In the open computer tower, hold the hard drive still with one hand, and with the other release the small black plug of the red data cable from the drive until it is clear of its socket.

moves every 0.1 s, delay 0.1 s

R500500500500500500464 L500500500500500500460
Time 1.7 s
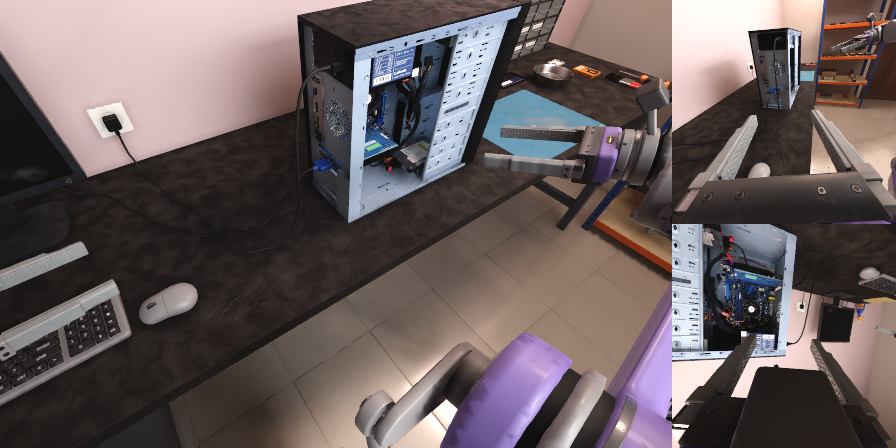C547 R565573362421526555443500418080e535555261 L433582312565518573575496434080e475554206

R501503503501500499500 L504502503500499501460
R502509507503500498500 L511505508500498504460
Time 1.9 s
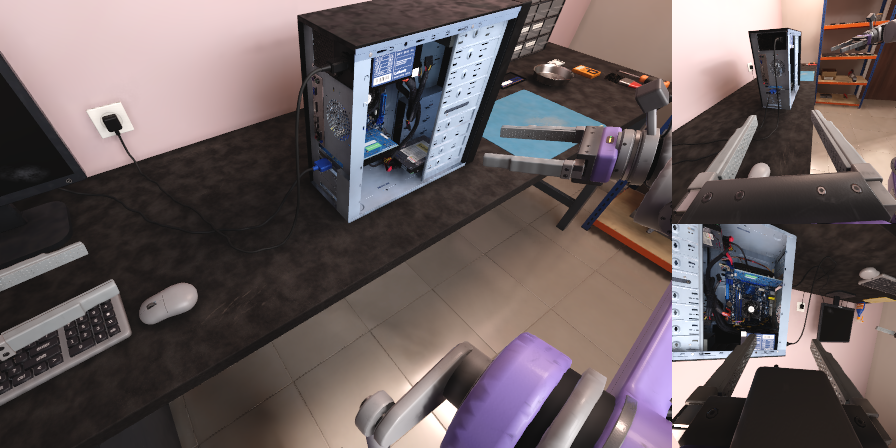C547 R566573362421526555443500418079e535555261 L433582312565519574575496434080e475554206

R503516511505499496500 L520509515500496507460
R504521516507499494500 L528513521500495509463
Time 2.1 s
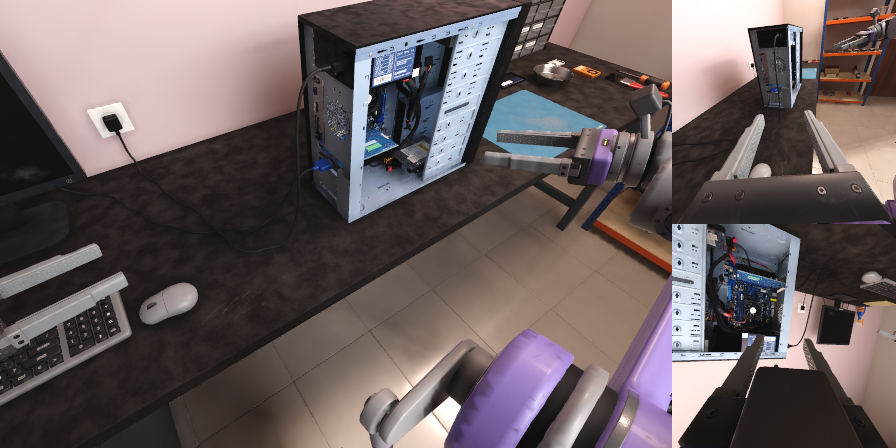C547 R566576364421526555444504418050e536555262 L436584315563521575577499436052e476554204

R504525520509499493500 L534515525501494510500
R504528522510499492500 L537517527501494511500
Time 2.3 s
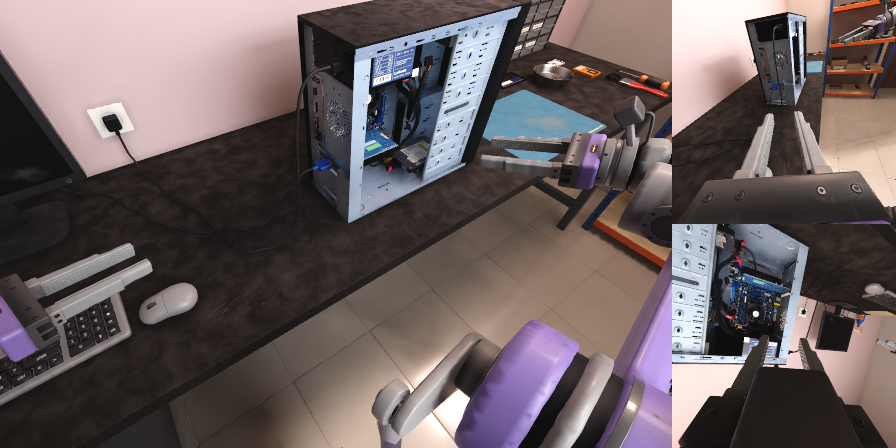C547 R567581368422527556445512418044e537555263 L443587320558525577579505439023e479554200

R504529523510499492500 L539518528501495512500
R504528523510499491500 L540519529502495513500
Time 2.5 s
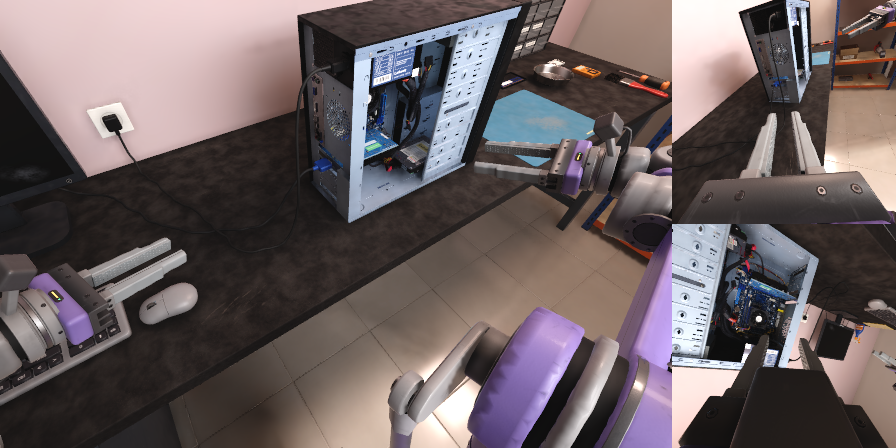C547 R568587373423527558447522418044e540556266 L451591326552529580581513442022e479555194

R503528523511499491500 L540519528502496513500
R503527523511498492500 L540518528502497512500
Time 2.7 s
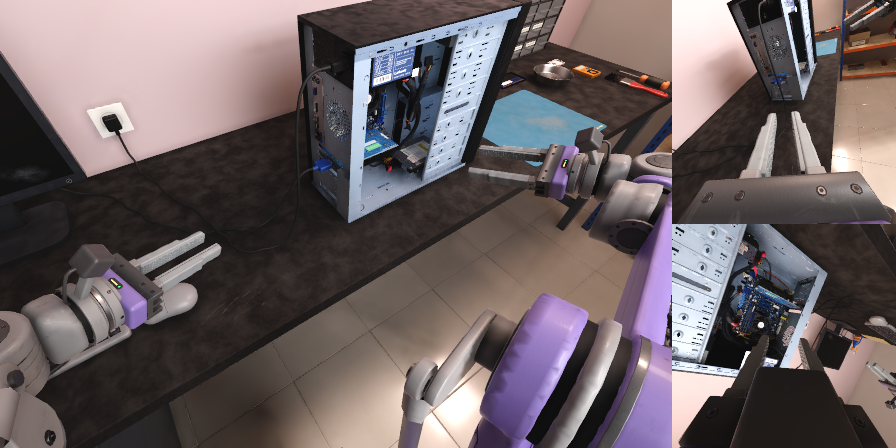C547 R569593378424528559449532420044e543556269 L461595332547533582581522445022e477555190

R503526522510498492500 L541518529503497512500
R502525522510499492500 L541519529503498513500
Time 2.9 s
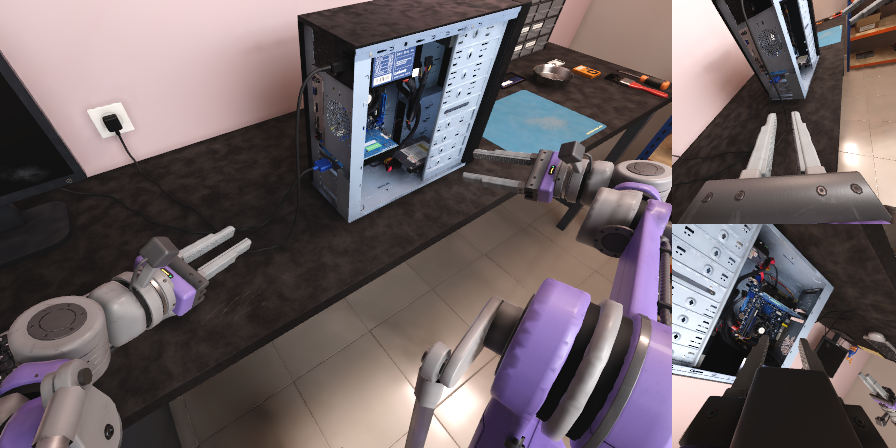C547 R569599383425527560453541422044e546557272 L469599338542535584580530448022e472555188

R502524522511499491500 L541519528504500513500
R501523521511499491500 L540519529504500512500
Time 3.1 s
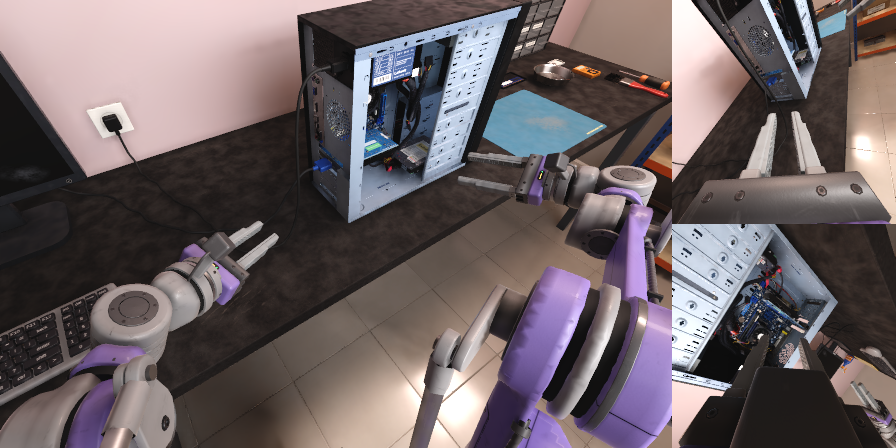C547 R570605388426527561457551425044e548558276 L479603345537537585577539449022e467555190

R501523520510499492500 L540518529505501512500
R500522520510499492500 L541518529506502513500
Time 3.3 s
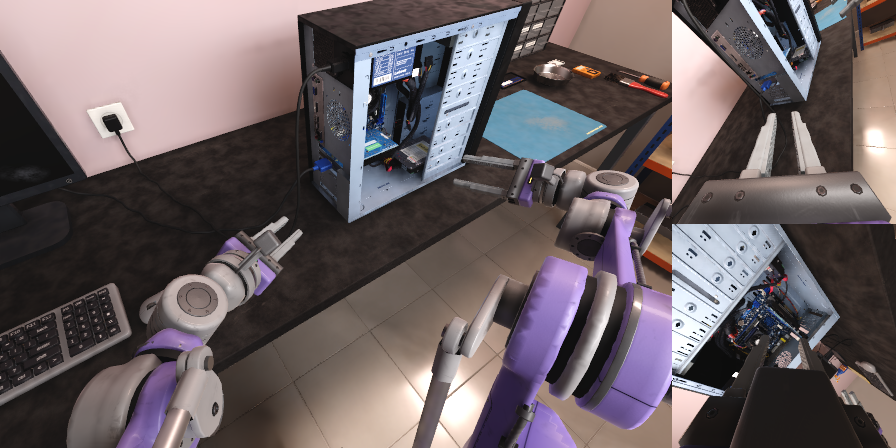C547 R570611393427526563462561431044e552560281 L490608353533537587571551451022e463554200

R500520520511499492500 L540519530506502513500
R499520519511498492500 L539518530507503514500
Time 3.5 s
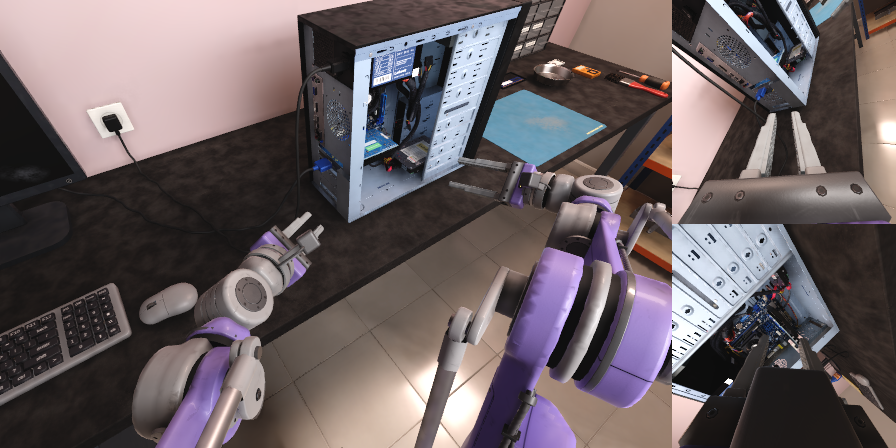C547 R570615397428526564466567435044e553561283 L497612358532536588566558452022e462555204

R499519518510498491500 L538518531507503514500
R499518518510499491500 L537518533508504514500
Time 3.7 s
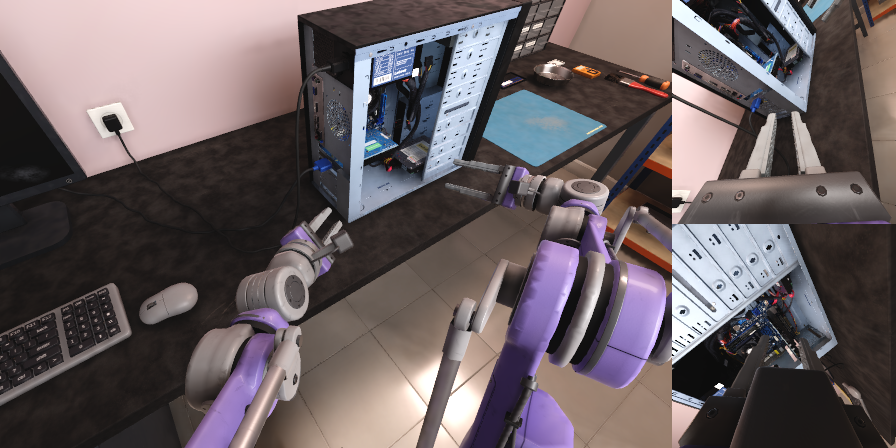C547 R570620402429525565473576441044e556564288 L508617366529534589557569455022e464556219

R499517517510499492500 L536518535509504515500
R498516517510499492500 L534518536508503516500
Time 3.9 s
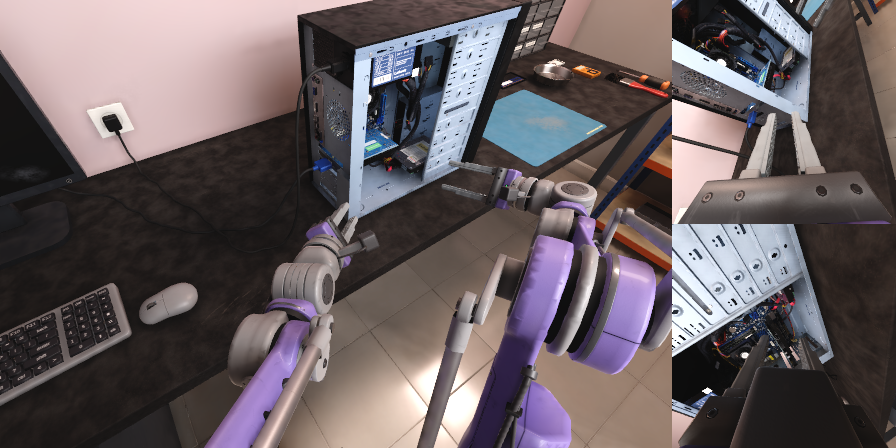C547 R569623405429524567477581446044e557565290 L514620372529531590550576458022e466557224

R498514516511499491500 L533518537508503516500
R497513515511499491500 L531518539509503516500
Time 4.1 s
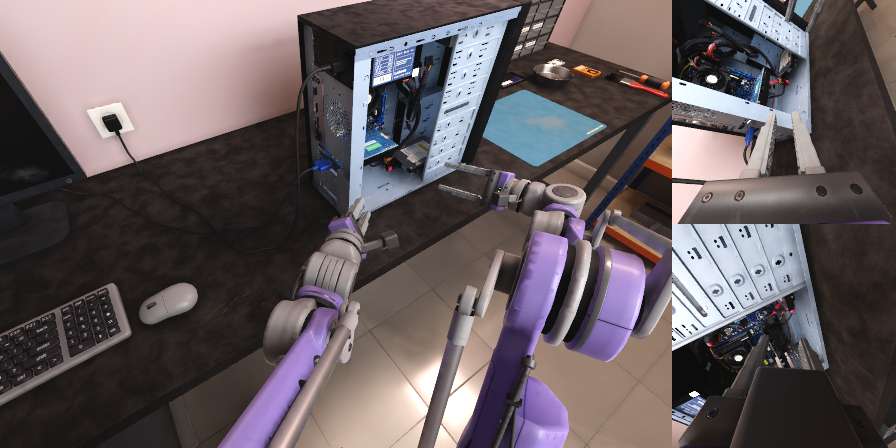C547 R569627409430523568483586452044e558566293 L522624380527529592539584462022e470561234

R497513514510499491500 L528516541509503516500
R497512514510499491500 L525516543508503516500
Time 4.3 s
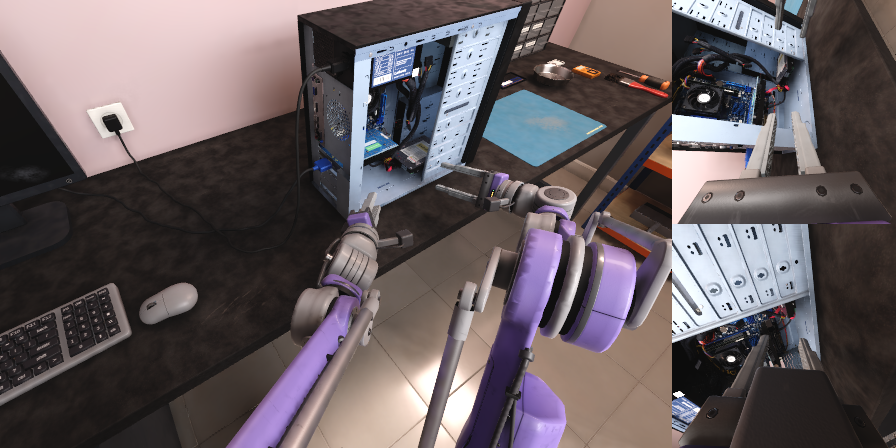C547 R568630412431523569489591460044e559568295 L529628389526525593528590468022e475566244

R497510513510499491500 L522516545507501517500
R496509512509499491500 L520515546506500517500
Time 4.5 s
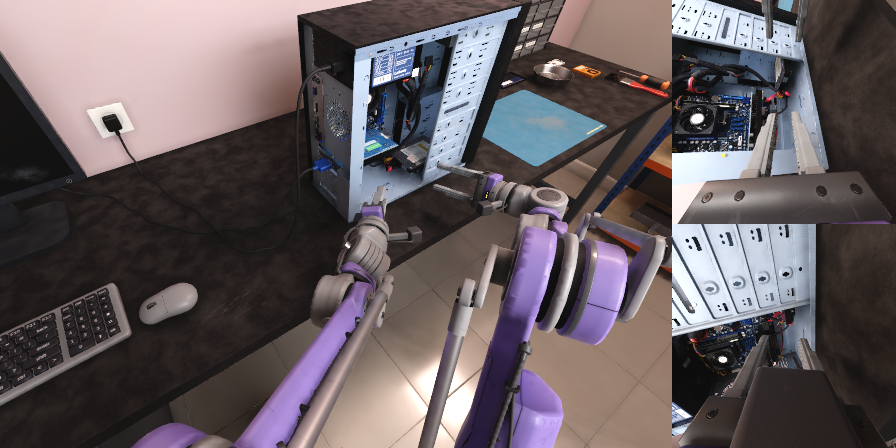C547 R568632415432522570496594467044e559570297 L534631399525523594516595473022e480572253

R496508511509500491500 L517513546504500514500
R496507510509500491500 L513512545503500511500
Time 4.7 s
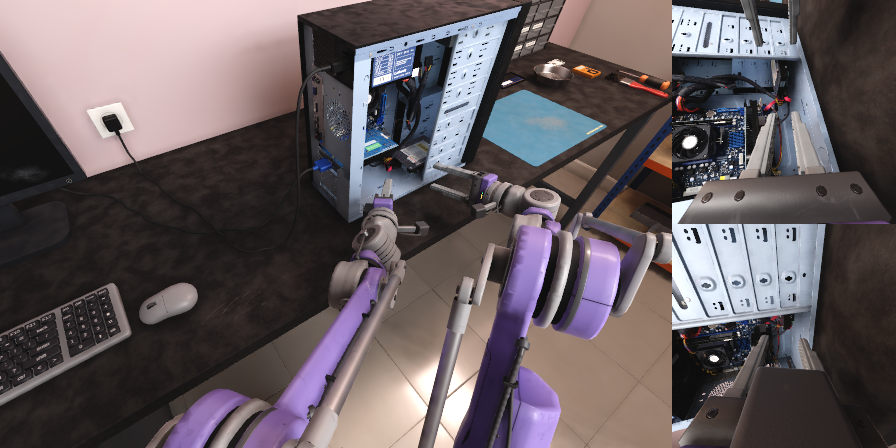C547 R567634418433522571503596474044e560571299 L538634409522522595504597477022e485580261

R496505509508499493500 L510510539502500507500
R496504508505499495500 L507508531
